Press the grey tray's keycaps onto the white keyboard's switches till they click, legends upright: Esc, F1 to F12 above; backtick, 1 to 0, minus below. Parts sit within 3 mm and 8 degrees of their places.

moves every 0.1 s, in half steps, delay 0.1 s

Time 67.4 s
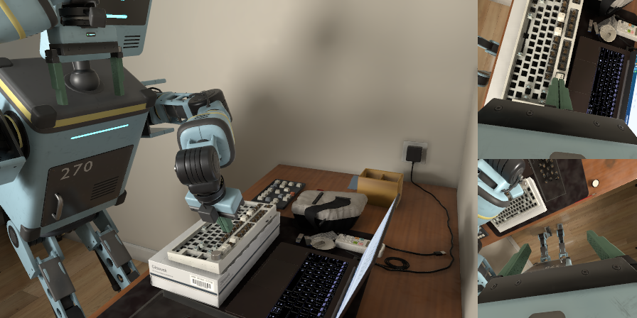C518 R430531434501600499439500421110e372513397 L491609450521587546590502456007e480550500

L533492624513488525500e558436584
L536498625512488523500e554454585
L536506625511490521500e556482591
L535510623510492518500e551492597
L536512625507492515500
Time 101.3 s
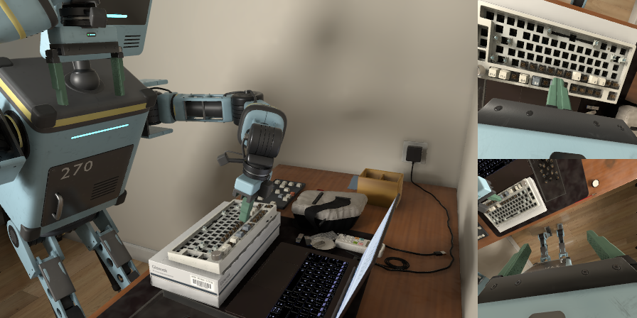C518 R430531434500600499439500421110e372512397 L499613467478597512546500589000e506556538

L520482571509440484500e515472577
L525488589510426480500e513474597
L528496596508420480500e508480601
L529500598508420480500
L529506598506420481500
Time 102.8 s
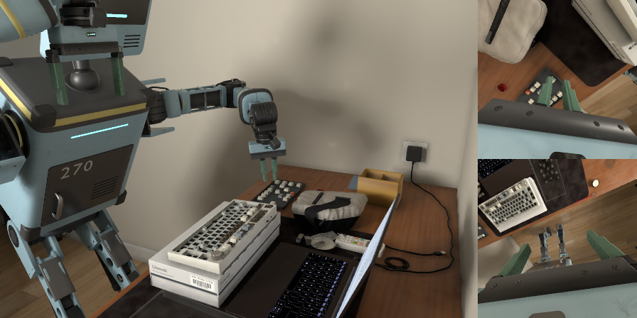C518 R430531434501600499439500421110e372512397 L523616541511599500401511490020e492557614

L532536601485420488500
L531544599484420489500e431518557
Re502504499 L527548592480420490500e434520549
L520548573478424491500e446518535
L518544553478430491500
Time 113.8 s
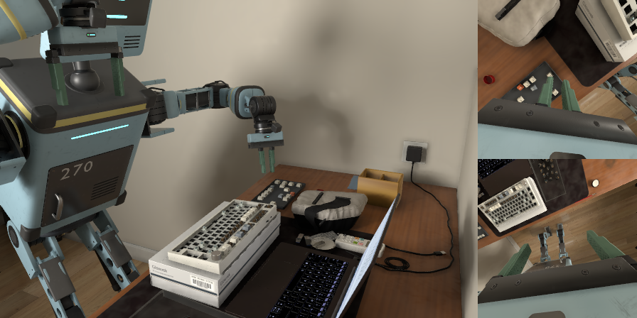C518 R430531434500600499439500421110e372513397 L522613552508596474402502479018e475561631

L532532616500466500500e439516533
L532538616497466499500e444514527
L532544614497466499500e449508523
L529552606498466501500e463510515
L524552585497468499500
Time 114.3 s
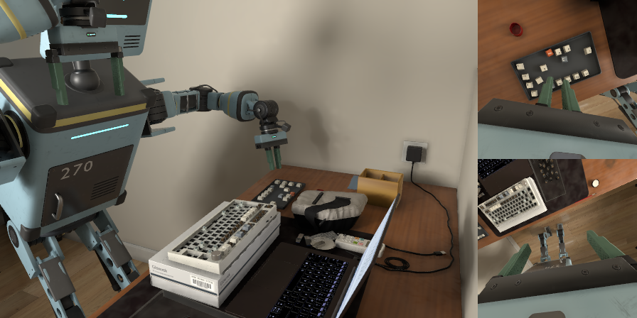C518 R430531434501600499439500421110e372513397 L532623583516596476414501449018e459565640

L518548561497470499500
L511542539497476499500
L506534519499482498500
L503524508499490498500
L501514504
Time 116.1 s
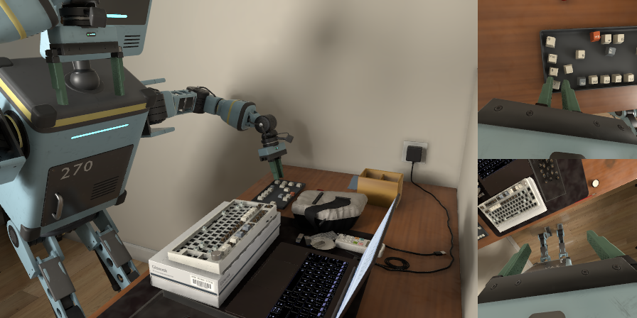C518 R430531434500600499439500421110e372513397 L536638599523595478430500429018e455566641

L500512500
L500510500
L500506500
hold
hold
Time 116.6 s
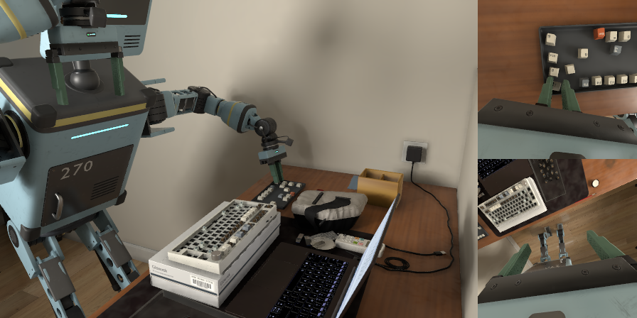C518 R430531434500600499439500421110e372513397 L536641599523595478430500429018e456565641

L502500499503500501497
Le502504499
Re498498501 L500500500500500500497
Le494502502
hold
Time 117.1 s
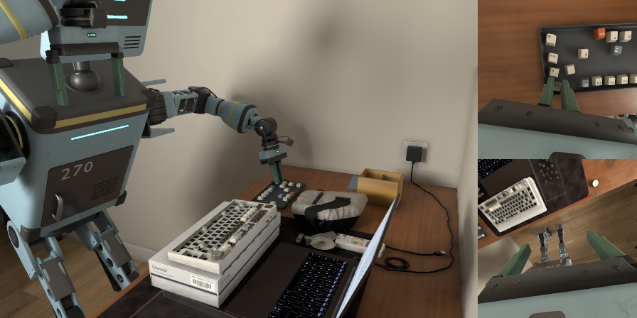C518 R430531434501600499439500420110e372512397 L536641599522595479430501429014e456566641

hold
hold
L499488496
L497474491
L494458477500498500500
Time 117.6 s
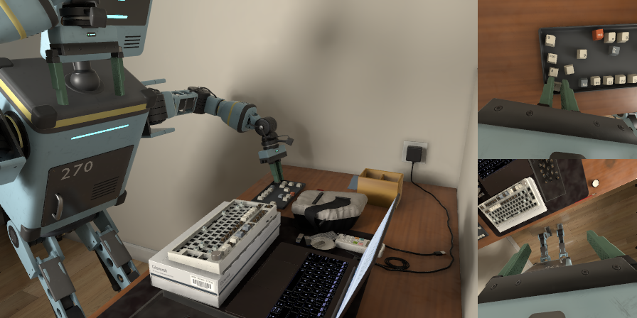C518 R430531434500600499439500421110e372513397 L536639599522595479430501429014e456566641

L488448458500496500500e492502503
L478444429500494500500e502502499
L475444405500494500500e517496494
L470448392500494500500e530492490
L469454388499494498500e544490481
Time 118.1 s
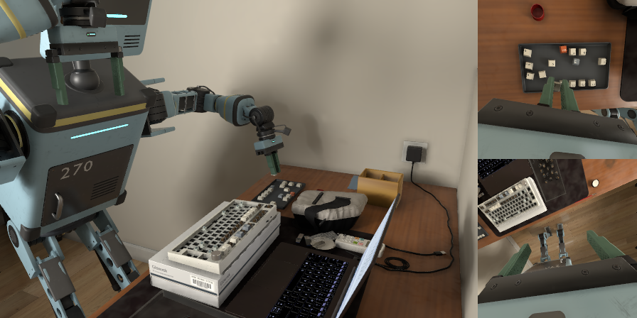C518 R430531434500600499439500421110e372513397 L530624578524595480433501425014e458565640

L468464386500492500500e555492475
L468466384498492501500
L468470384497494499500
L468474384499494498500
L467476382499492498500
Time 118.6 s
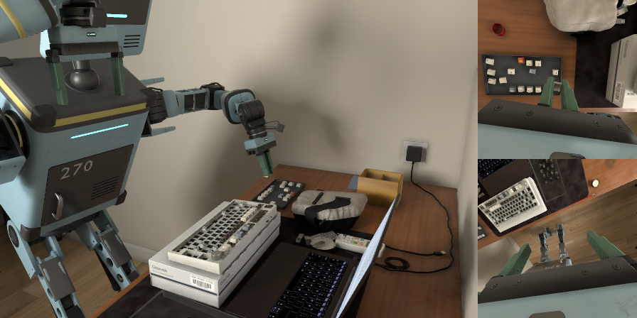C518 R430531434500600499439500421110e372512397 L521615550526594480438501422014e472562632

L467478382498492501500
L467480382498492501500
L466482381497494499500e582468392
L466484381497494499500e573468383
L466486381497492499500e561468372
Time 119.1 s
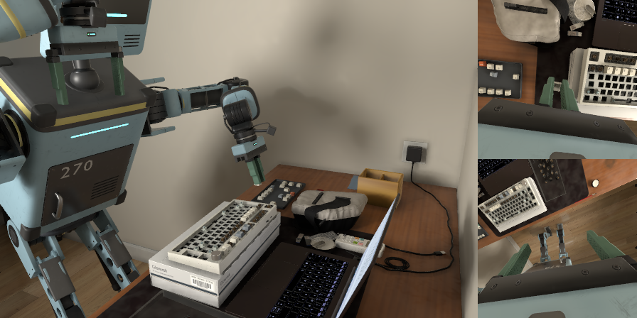C518 R430531434501600499439500421110e372512397 L512610517528594481443501418014e496554608

L464490381497492499500
L466492381499494498500
L466498381500494500500
L465502383498494501500e512490367
L469508401497494499500e501492390
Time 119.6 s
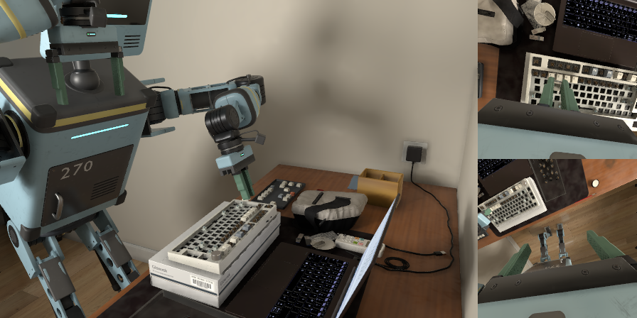C518 R430531434500600499439500421110e372512397 L501608482530594483449500414014e509548565

L477512424497494497500
L487516449497496499500
L492518469498496501500
L496516482
L497512492
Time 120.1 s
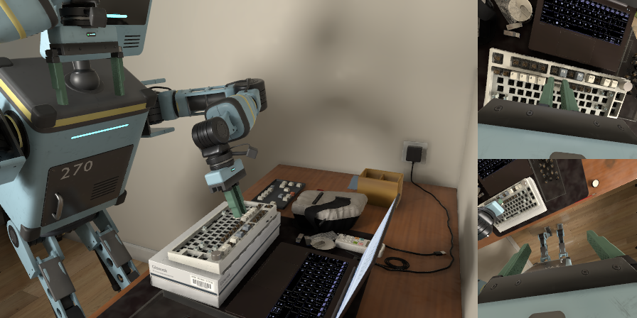C518 R430531434500600499439500421110e372513397 L497612469531593483453500412014e508549550

L499506498
L500504500
hold
hold
hold
L500508500
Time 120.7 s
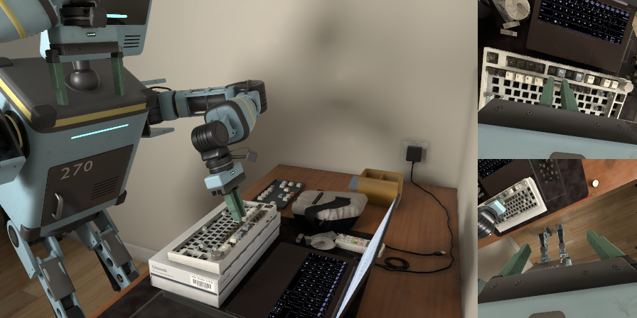C518 R430531434500600499439500421110e372513397 L497613468531593483453499412014e508550549

L500516500501502497500
L500516500
L502512499500500500500
L502510499
L500506500500500500503
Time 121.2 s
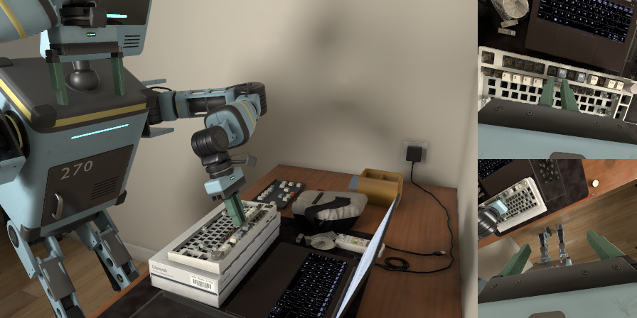C518 R430531434500600499439500421110e372513397 L497617468532593483453500412014e508552548

L500504500
hold
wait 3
L500498500
L498490501
L498484501
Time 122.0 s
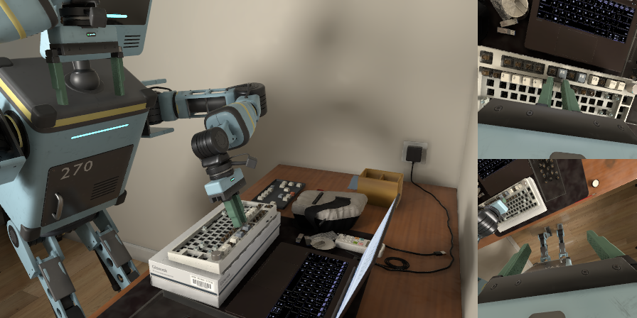C518 R430531434500600499439500421110e372513397 L497617468532593483452500412017e508552548

hold
L500496500
hold
hold
L500500500500500500482
hold
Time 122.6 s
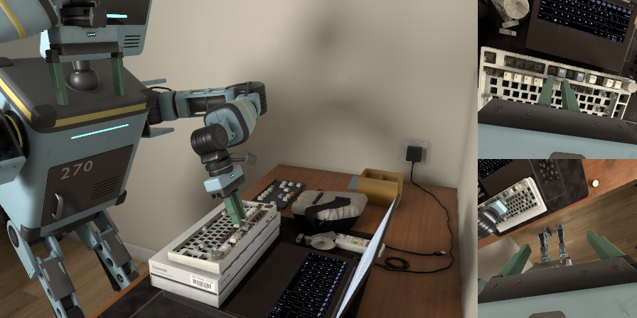C518 R430531434500600499439500421110e372513397 L497615468532593483452500412017e508551549

hold
hold
L500502500
L500508500
L502516499
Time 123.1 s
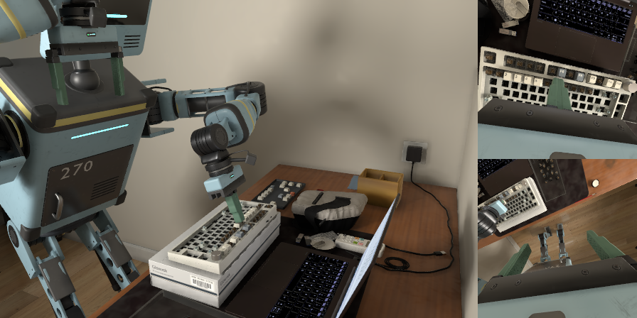C518 R430531434500600499439500421110e372513397 L497616468532593483452500412000e508551549

L502520499
L502522499e499502496
L504528499e501508496
L504530499e501516497
L504530499e501518497
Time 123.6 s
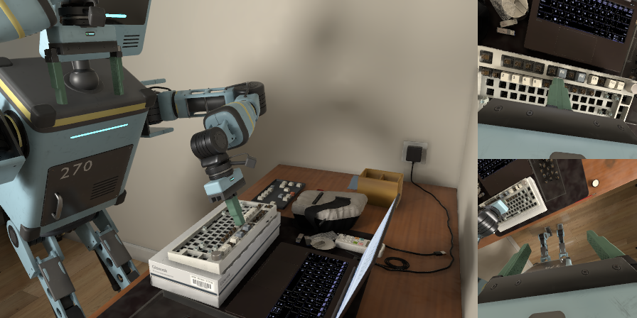C518 R429531434500600499439500421110e372513397 L497617468533593482452500412000e508551548

Le499510496
hold
hold
hold
hold
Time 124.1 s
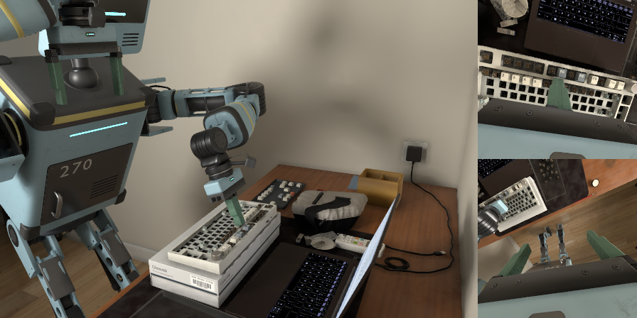C518 R429531435501600499439500421110e372512397 L497617468533593482452500412000e508552548

L504506499
L504484501
L506470504
L505468515498498501500
L512472536499490503500
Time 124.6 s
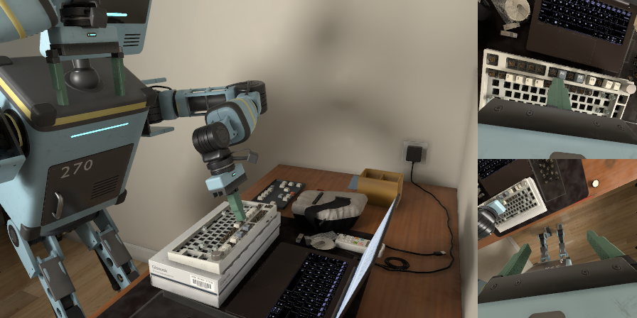C518 R430531434500600499439500421110e372512397 L498613469532593483453500412000e508550549

L524476559499480504520
L536484587499472509500e505490583
L544490607499464509500e501496603
L546494618501460508500e494506609
L546498618501460508500e486510608
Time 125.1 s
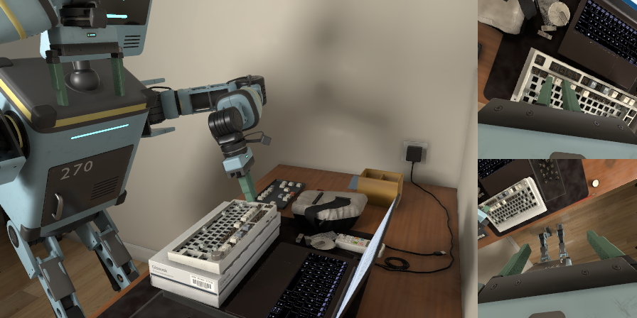C518 R430531434500600499439500420110e372513397 L507608490530595489476497403020e509548568

L546508618501460508500e481514606
L546512618500460506500e473516602
L546512618502460506500e467516596
L543514616503460503500e462516587
L543520614503460503500e458520582
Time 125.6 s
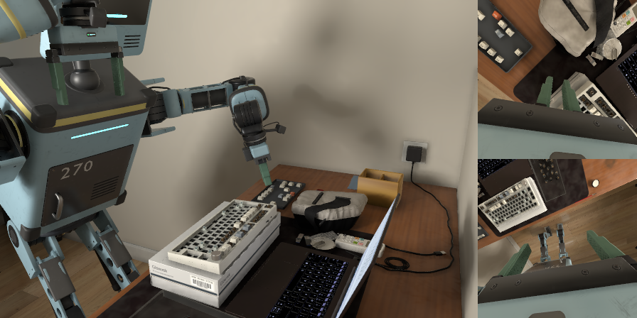C518 R430531434501600499439500421110e372512397 L521611526525597501518497402020e500553602

L543524614503460503500e456520576
L543524616503460501500e455518568
L543526614502460499500e455516560
L542532613504460499500
L541538611504460499500
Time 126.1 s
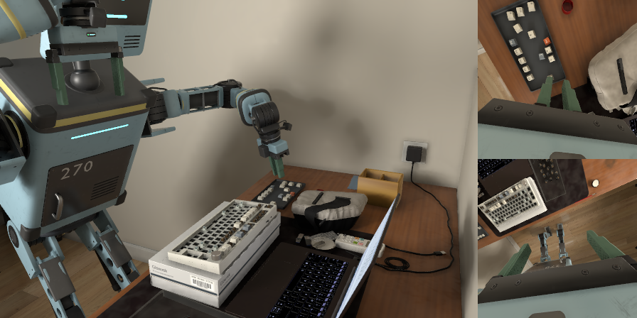C518 R430531434501600499439500421110e372513397 L532617554522597511550499413020e490557617

L540546607504462499500
L536550600506462498500
L529552581505462496500
L519550557504464494500
L511540534504472494500
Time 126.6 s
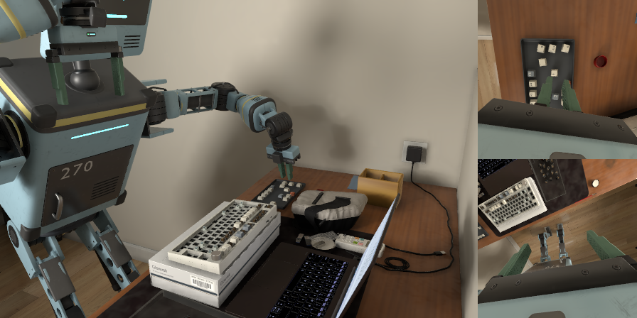C518 R430531434501600499439500421110e372513397 L542632581517596523580500440020e482560625

L506532517503478497500
L503522508
L501514504
L500506500
L499504498
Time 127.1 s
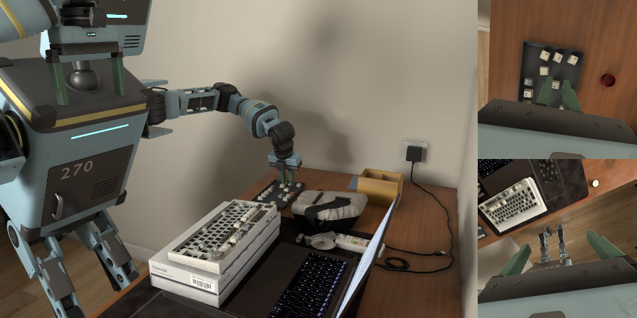C518 R430531434500600499439500421110e372513397 L543637584516595526585500448020e484561623

hold
L500500500
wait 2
L500508500502498499500
L501518502
L501518502
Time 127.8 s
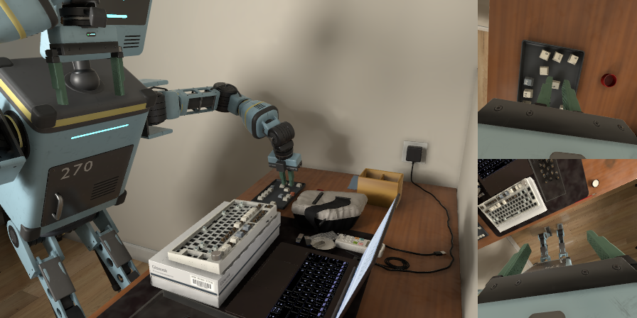C518 R430531434501600499439500421110e372513397 L543639583516595526586500448020e484561623

L500514500
L500510500
L500506500
hold
hold
